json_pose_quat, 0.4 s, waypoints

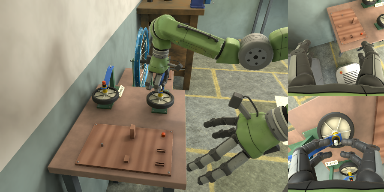R 500 -268 855, 8 -2 -100, 28 96 0, 24, tips 19 -20 130, 18 20 130, -18 18 130, -18 -18 130. L 341 133 957, 69 -17 -70, -28 -96 -5, 126, tips 18 74 147, 18 -74 147, -18 -74 147, -18 74 147. Base. Camera 420 490 1333, 14 -82 -56, -99 -17 -1
{"right": {"position": [0.500, -0.268, 0.855], "rotation": [0.039, 0.141, 0.989, -0.004], "gripper": 0.024, "thumb": [0.019, -0.020, 0.130], "index": [0.018, 0.020, 0.130], "middle": [-0.018, 0.018, 0.130], "ring": [-0.018, -0.018, 0.130]}, "left": {"position": [0.341, 0.133, 0.957], "rotation": [0.034, 0.912, -0.142, 0.384], "gripper": 0.126, "thumb": [0.018, 0.074, 0.147], "index": [0.018, -0.074, 0.147], "middle": [-0.018, -0.074, 0.147], "ring": [-0.018, 0.074, 0.147]}, "base": [0.000, 0.000, 0.000]}

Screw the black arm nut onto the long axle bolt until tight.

{"right": {"position": [0.501, -0.263, 0.854], "rotation": [0.039, 0.003, 0.999, 0.001], "gripper": 0.025, "index": [0.018, 0.021, 0.130], "middle": [-0.018, 0.020, 0.130], "ring": [-0.018, -0.020, 0.130]}, "left": {"rotation": [0.033, 0.911, -0.142, 0.385]}}
